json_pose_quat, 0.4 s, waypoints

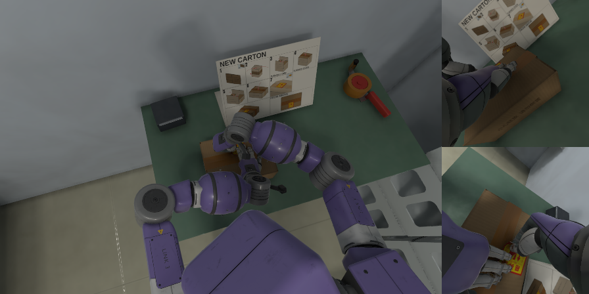R 537 -50 126, 2 -41 -91, 26 88 -39, 0, tips 16 43 124, 16 53 125, 6 45 63, -10 43 56. L 432 -92 91, -4 1 -100, -98 17 5, 33, tips 56 -104 74, 27 -145 95, 4 -159 95, -18 -147 95. Base. Camera 248 80 987, 34 -10 -94, -29 -96 0
{"right": {"position": [0.537, -0.050, 0.126], "rotation": [0.038, 0.128, 0.969, -0.206], "gripper": 0.000, "thumb": [0.016, 0.043, 0.124], "index": [0.016, 0.053, 0.125], "middle": [0.006, 0.045, 0.063], "ring": [-0.010, 0.043, 0.056]}, "left": {"position": [0.432, -0.092, 0.091], "rotation": [0.013, 0.643, -0.766, -0.019], "gripper": 0.033, "thumb": [0.056, -0.104, 0.074], "index": [0.027, -0.145, 0.095], "middle": [0.004, -0.159, 0.095], "ring": [-0.018, -0.147, 0.095]}, "base": [0.000, 0.000, 0.000]}

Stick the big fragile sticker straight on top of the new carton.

{"right": {"position": [0.535, -0.056, 0.130], "thumb": [0.016, 0.040, 0.124], "index": [0.016, 0.056, 0.125]}, "left": {"position": [0.430, -0.090, 0.084], "rotation": [0.032, 0.641, -0.766, -0.041], "gripper": 0.017, "thumb": [0.056, -0.103, 0.074], "index": [0.027, -0.143, 0.097], "middle": [0.005, -0.147, 0.108], "ring": [-0.017, -0.142, 0.101]}}
